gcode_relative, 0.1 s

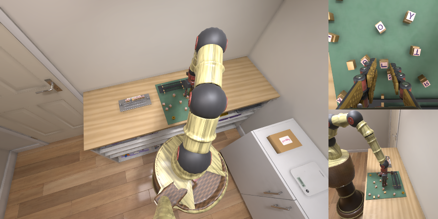R 428 -430 65, 0 1 -100, 33 94 1, 28. Base. Camera 29 144 1016, 38 -30 -88, -62 -79 0

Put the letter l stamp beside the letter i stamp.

G91 G1 X0.3 Y-0.4 Z-0.5
